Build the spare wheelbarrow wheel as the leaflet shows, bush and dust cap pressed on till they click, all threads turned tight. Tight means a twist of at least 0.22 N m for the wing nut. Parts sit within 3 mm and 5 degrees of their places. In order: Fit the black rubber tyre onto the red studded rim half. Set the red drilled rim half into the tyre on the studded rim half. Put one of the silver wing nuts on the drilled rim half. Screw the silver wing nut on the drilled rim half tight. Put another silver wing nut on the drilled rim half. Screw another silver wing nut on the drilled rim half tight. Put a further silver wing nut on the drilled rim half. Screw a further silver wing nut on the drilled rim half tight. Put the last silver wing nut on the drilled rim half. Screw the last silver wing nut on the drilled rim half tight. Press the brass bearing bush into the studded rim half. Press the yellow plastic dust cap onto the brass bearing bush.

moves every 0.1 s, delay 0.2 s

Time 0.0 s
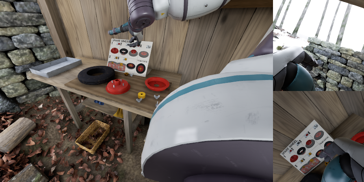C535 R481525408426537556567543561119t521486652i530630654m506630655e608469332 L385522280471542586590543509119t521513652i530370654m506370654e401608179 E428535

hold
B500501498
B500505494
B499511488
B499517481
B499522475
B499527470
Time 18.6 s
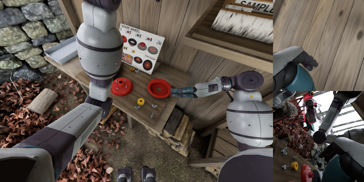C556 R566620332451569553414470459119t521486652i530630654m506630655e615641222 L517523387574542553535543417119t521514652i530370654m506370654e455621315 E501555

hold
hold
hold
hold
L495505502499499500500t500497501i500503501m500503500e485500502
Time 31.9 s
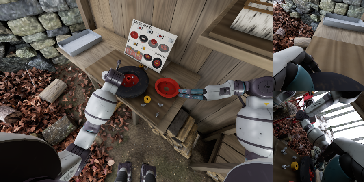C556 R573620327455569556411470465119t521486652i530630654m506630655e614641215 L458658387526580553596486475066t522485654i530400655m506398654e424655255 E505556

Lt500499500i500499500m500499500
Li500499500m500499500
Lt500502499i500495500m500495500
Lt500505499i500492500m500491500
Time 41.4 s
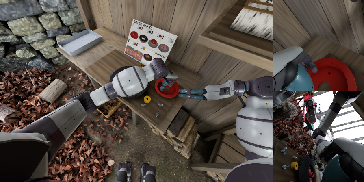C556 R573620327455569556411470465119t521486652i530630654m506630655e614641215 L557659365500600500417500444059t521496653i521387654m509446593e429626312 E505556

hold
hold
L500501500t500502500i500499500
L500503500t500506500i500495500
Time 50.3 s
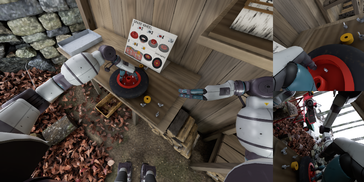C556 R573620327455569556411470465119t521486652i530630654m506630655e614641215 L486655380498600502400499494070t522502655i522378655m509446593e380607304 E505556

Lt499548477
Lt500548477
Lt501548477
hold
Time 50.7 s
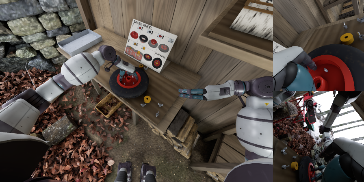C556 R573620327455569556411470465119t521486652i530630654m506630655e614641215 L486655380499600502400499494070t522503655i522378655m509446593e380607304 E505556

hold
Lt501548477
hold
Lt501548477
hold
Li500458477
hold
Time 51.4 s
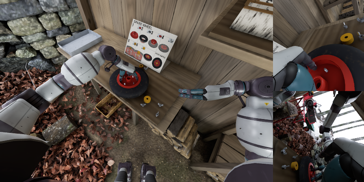C556 R573620327455569556411470465119t521486652i530630654m506630655e614641215 L486655380499600502400499494070t522503655i522378655m509446593e380607304 E505556

hold
hold
L499499499
Lt502547477
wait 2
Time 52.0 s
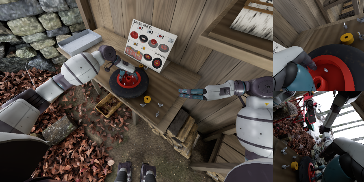C556 R573620327455569556411470465119t521486652i530630654m506630655e614641215 L486655380499600502400499494070t522503655i522378655m509446593e380607304 E505556

Li500458477
Li500458477
hold
hold
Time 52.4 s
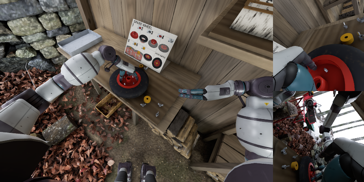C556 R573620327455569556411470465119t521486652i530630654m506630655e614641215 L486655380499600502400499494071t523503655i522378655m509446593e379607304 E505556

hold
hold
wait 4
Li501458477
hold
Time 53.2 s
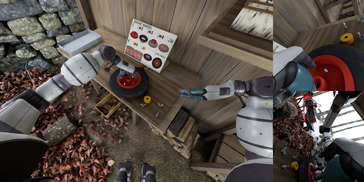C556 R573620327455569556411470465119t521486652i530630654m506630655e614641215 L486655380499600502400499494070t523502655i522378655m509446593e379607304 E505556

hold
hold
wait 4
Lt501547477
hold
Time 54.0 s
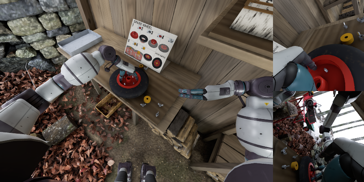C556 R573620327455569556411470465119t521486652i530630654m506630655e614641215 L486655380499600502400499494071t523503655i522378655m509446593e379607304 E505556

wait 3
Lt500546477
Li501458477
Lt500547477
Lt500547477
Lt500546477
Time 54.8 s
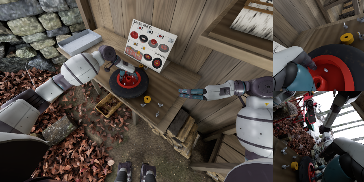C556 R573620327455569556411470465119t521486652i530630654m506630655e614641215 L486655380499600502400499494070t522502655i522378655m509446593e379607304 E505556

Li501458477
Lt500546477
hold
Lt500546478
Lt501546478
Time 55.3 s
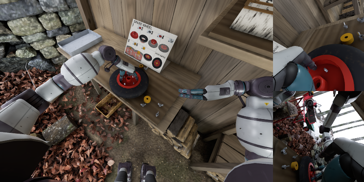C556 R573620327455569556411470465119t521486652i530630654m506630655e614641215 L486655380499600502400499494070t522502655i522378655m509446593e379607304 E505556

Lt499521493i499485494
Lt499506497i499500498
Lt499499498i499507499
Lt499495498i500508499
Lt500488501i501514502m500500498
Lt501465499i503535499m500501496
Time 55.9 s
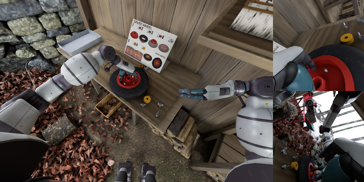C556 R573620327455569556411470465119t521486652i530630654m506630655e614641215 L486655380499600502400499494069t522503654i521381654m509446593e379607304 E505556

L500499500t500500499i500499500m499500500
L501496500t500510499i499487499m500500502
L500492500
L500486500m500500501
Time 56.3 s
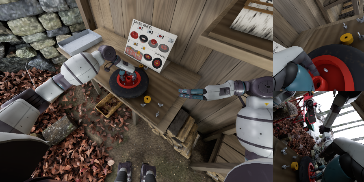C556 R573620327455569556411470465119t521486652i530630654m506630655e614641215 L486655380499600502400499494034t522480654i523406655m509446591e379607304 E505556

L500482500
L501482501
L503484504
L508482509
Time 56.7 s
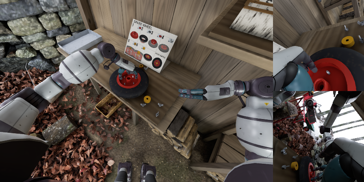C556 R573620327455569556411470465119t521486652i530630654m506630655e614641215 L486649380499600502400499494061t522497653i521387655m508446593e379605306 E505556

L512482512
L512487512
L509493509
L504497505
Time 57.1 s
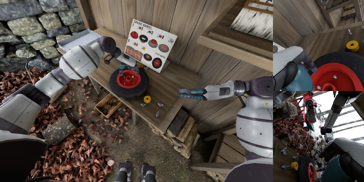C556 R573620327455569556411470465119t521486652i530630654m506630655e614641215 L489642383499600502400499494061t522497653i521387655m508446593e382604309 E505556

hold
hold
hold
L504500504500494499500t500498500i500501500
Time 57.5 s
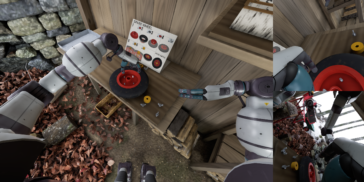C556 R573620327455569556411470465119t521486652i530630654m506630655e614641215 L491640385498600502400499494061t522497653i521387655m508446593e384603312 E505556

L507500508500487499500t500494500i500504500
L513501514501476499500t500491500i500508500
L516500519502466499500t500489500i500510500
L519501521503460498500t500489500i500510500
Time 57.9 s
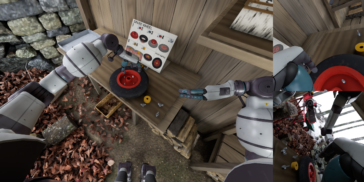C556 R573620327455569556411470465119t521486652i530630654m506630655e614641215 L492641387499600502401499486058t522495653i521389655m508446593e385604311 E505556

L520500522503457498500t499490500i500510500
L521501521503455498500t500491500i501511500
L520500522504455498500t500491500i501511500
L520502521504455499500t500491500i501511500
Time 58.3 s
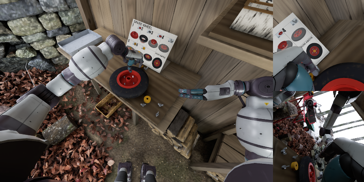C556 R573620327455569556411470465119t521486652i530630654m506630655e615641215 L500641395499600503422501437038t521482653i521401655m508446593e391609311 E505556

L520501522504455499500t500491500i501511500
L521503522503455499500t500490500i501511500e562516511
L521506523503456499500t500490500i501506500e566510512
L520512522503459500500t500494500i501506500e566507510
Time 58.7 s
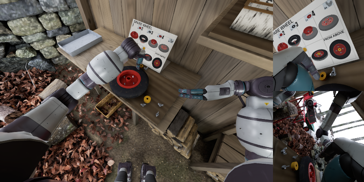C556 R573620327455569556411470465119t521486652i530630654m506630655e615641215 L508641404499600505475505403020t521471653i523415655m508446593e410619313 E505556

L518519519503464500500t500496500e562504507
L513526514502474501500t500497499i500504499
L508526509502483501500t501487496i502512496m500500497
L503522504t500499500i500501500m500499500
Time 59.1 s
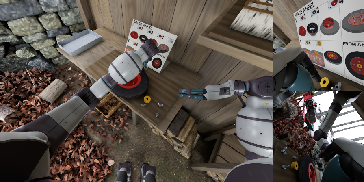C556 R573620327455570556411470465119t521486652i530630654m506630655e614641215 L515646413498600506532507406007t521462654i524424655m508446593e436622316 E505556

L501515501501497501500t500495499i500505499m500500499
L500507500t501491497i502509497m500500496
Lt499503501i499495501m500500501
Lt499507502
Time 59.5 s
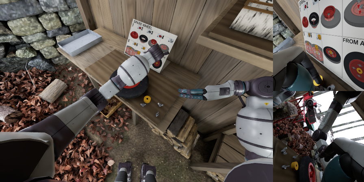C556 R573620327455569556411470465119t521486652i530630654m506630655e614641215 L518655416496600508547509412000t522456652i524429654m508445592e444624316 E505556

Lm500500503
L499501500
L500503499503501501500
L501506497507503503500
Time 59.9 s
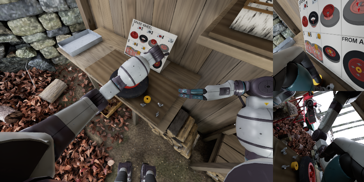C556 R573620327455569556411470465119t521486652i530630654m506630655e614641215 L518656416496600508547509412003t521458653i524425655m508445593e444624316 E505556

L502511496509504504500
L501513497508504504500
L500511499505502502500
L500507500503501500500
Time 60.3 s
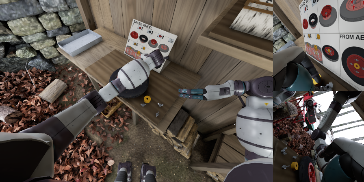C556 R573620327455569556411470465119t521486652i530630654m506630655e614641215 L518658415493598516543517412004t521459653i524425655m508445593e442626313 E505556

L500504500
L500502500500500500500
L500500500
hold
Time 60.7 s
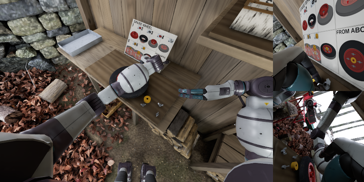C556 R573620327455569556411470465119t521486652i530630654m506630655e614641215 L518661415492597521541523412004t521459653i524425655m508445593e441628312 E505556

Lt500498500i500501500
Lt500495500i500504500
hold
Lt500496500i500505500
Lt500496500i500505500
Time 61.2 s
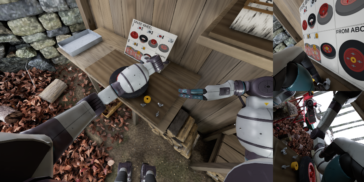C556 R573620327455569556411470465119t521486652i530630654m506630655e614641215 L518661415491597521541522412001t521457653i524426655m508445593e441628312 E505556

Lt500496500i501505500
Lt500496500
Lt501498499i501503499
Lt501495498i501507497m500500496
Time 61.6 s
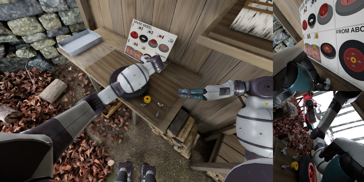C556 R573620327455569556411470465119t521486652i530630654m506630655e614641215 L518661415491597521541522412000t521453653i524431655m508445593e441628312 E505556

Lt501494497i501507497
Lt501493498i501507498m500500496
L500497500m500500496
L500493500m500500496e498496504
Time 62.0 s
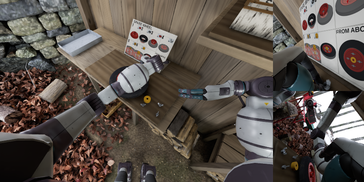C556 R573620327455569556411470465119t521486652i530630654m506630655e614641215 L518661415492597521541522412000t521453653i525433655m508445590e441628312 E505556

L500484500m500500496e497494506
L499476500m500500496e498493507
L498467498e497493508
L495462495499500500500m500500496e495492508
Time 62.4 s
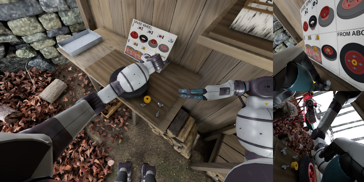C556 R573620327455569556411470465119t521486652i530630654m506630655e614641215 L518658415492597521541523412000t521453653i525433655m508445585e440626313 E505556

L488465488498499499500e489495504
L480473481497498499500
L472486472496497499500m500499498
L466495467495497499500
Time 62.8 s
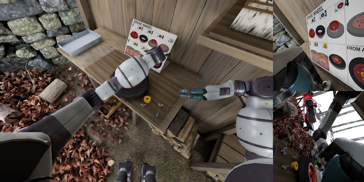C556 R573620327455569556411470465119t521486652i530630654m506630655e614641215 L516644413492598520542521412000t521452653i525433655m508445580e437624315 E505556

L463501464495497498500e468512481
L463503465495497498500e467511480
L467509467495497498500e471510479
L472513473495497499500
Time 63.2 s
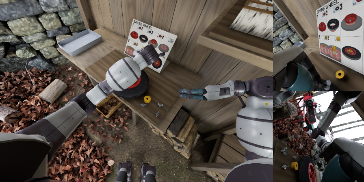C556 R573620327454569556411470465119t521486652i530630654m506630655e614641215 L501640398494599514546515412000t521452653i525433655m508444578e422629307 E505556

L481517481496498500500
L489519489497499500500
L495516495
L498511499
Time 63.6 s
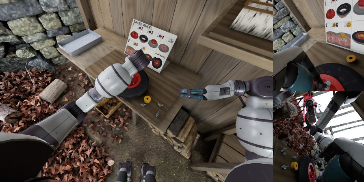C556 R573620327455569556411470465119t521486652i530630654m506630655e615641215 L491645388496600509549509413000t521452653i525433655m508444578e415632300 E505556

hold
hold
hold
hold
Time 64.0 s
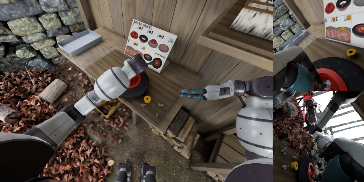C556 R573620327455569556411470465119t521486652i530630654m506630655e614641215 L490649387496600508549509413000t521452653i525433655m508444578e414633299 E505556

L500501502
L500503502
L500505502
L501506500
L500506500
L500506500
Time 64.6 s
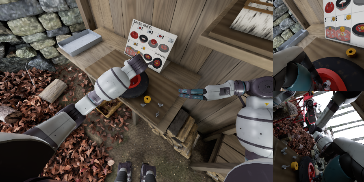C556 R573620327455569556411470465119t521486652i530630654m506630655e614641215 L490650388496600507549509413000t521452653i525433655m508444578e415633298 E505556

L500505500
hold
hold
L501500500499500499500t502494499i501504499
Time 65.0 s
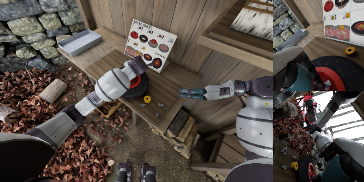C556 R573620327455569556411470465119t521486652i530630654m506630655e614641215 L490652388496600508549509413000t521453653i525433655m508444578e415634298 E505556

L502499501498500499500t500498500i500501500
L505498502497500498500t500501500i500500499
L507497503496500498500i500500499
L507497503496500498500t501501500
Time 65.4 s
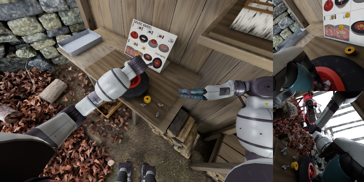C556 R573620327455569556411470465119t521486652i530630654m506630655e615641215 L491652388497600506549507413000t521453653i525432655m508444578e416634298 E505556

L506497503496502498500t501502500i500499500
L503500502498514499500t500502500i499498500m500500502e486494502
L501502501499528500500t500501500i499497501m500501506
L498503500500543500500m500501505
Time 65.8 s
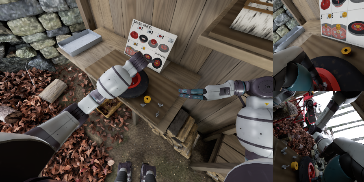C556 R573620327455569556411470465119t521486652i530630654m506630655e614641215 L493651388499600500548501413000t521454653i525432655m508444578e418634300 E505556

L499501501500554499500i500499500m500501508e440475496
L499500500500557499500m500500506
L499499500500555499500m500500506
L500500500499551498500
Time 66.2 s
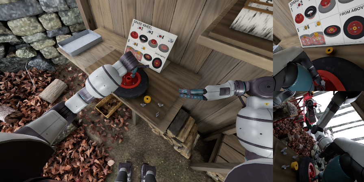C556 R573620327455569556411470465119t521486652i530630654m506630655e614641215 L494652389498600500495500400000t521455653i524429655m508446585e401627299 E505556

L500500500499548498500
L500500501499545498500
L500500500499544499500i501502499
L500500500499544499500t499499499
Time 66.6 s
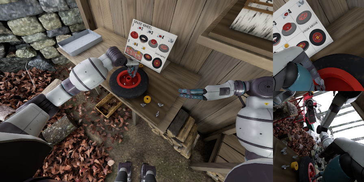C556 R573620327455569556411470465119t521486652i530630654m506630655e614641215 L494652389498600500429499429000t522456654i524427655m508446591e386614303 E505556

L501500500499546499500i500503499
L501500500499548500500t498499499
L501500500499550500500t499496499i500504499m500500502
L501500500499554501500t500489497i501509497m500500499
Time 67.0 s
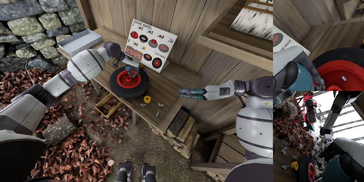C556 R573620327455569556411470465119t521486652i530630654m506630655e614641215 L494652389500600501400500494000t522456653i524427655m508446591e390605314 E505556

L501500500499557501500t501483495i502515495m500500496
L501499500499559501500t502483494i503515494
L501500500499559502500t500489496i502511496m500500496
L501500499499551502500t500493497i501507497m500500496e540467532
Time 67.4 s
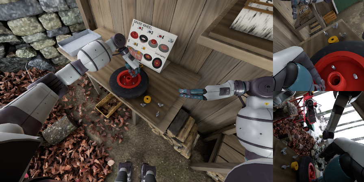C556 R573620327455570556411470465119t521486652i530630654m506630655e615641215 L494652389501600502418500557000t523450652i525432654m509446590e402600324 E505556

L501498499499537502500t499494498i501506498m500500496e524461527
L500494500499509502500t499495498i501504499m500500496
L500490500499481501500t498496499i500503499m500500496e483494498
L499489500500460500500t498498500i500501500m500500496
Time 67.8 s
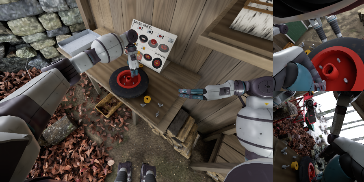C556 R573620327455569556411470465119t521486652i530630654m506630655e614641215 L494652389501600500474500596000t524449651i525435653m509445584e416588336 E505556

L498488500500450500500t498506502i499495502m500500507
L498492500500446499500
L498496500500444498500t499505501m500500507
L499498500501446498500m500500506
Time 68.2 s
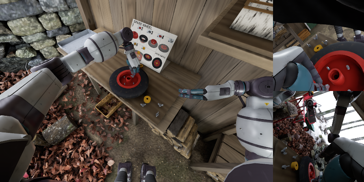C556 R573620327455569556411470465119t521486652i530630654m506630655e614641215 L494648389499600500434499575000t522450652i525432654m509446582e405589332 E505556

L499498500501450498500
L500499500501454498500e468512471
L500501499501455498500e482529467
L500501499501456499500e495543465
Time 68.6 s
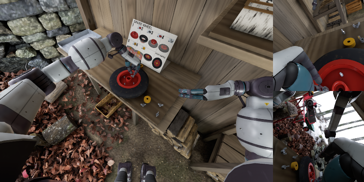C556 R573620327454569556411470465119t521486652i530630654m506630655e614641215 L494646389498600500400498509000t521455653i524429655m509446592e387593320 E505556

L499500499501456499500e500539470
L499500500501455499500
L500499500502455500500
L500500499501453501500
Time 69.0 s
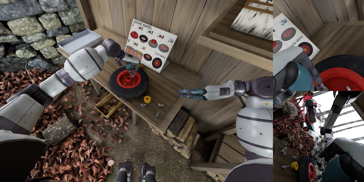C556 R573620327455569556411470465119t521486652i530630654m506630655e614641215 L494647389500600498414499449000t521455653i524429655m509446593e383607308 E505556

L500501500501449501500
L500501500501445501500
L501501499501442501500
L501501499502446501500
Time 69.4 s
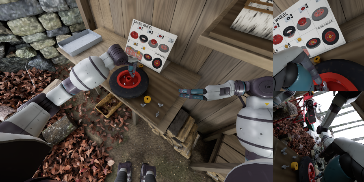C556 R573620327455569556411470465119t521486652i530630654m506630655e615641215 L493646389501600498465499406000t521455653i524429655m509446593e390617303 E505556

L502506499501454502500
L501509499501469502500e538511504
L500514499500485502500e518505501
L499513500500503502500e495500498
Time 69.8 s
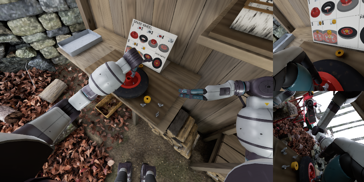C556 R573620327455569556411470465119t521486652i530630654m506630655e614641215 L493647389502600500538499408000t521455653i524429655m509446593e411628303 E505556

L499509500500520502500e476494496
L499502501500537501500e457486495
L500499500500550500500
L499500500500556500500
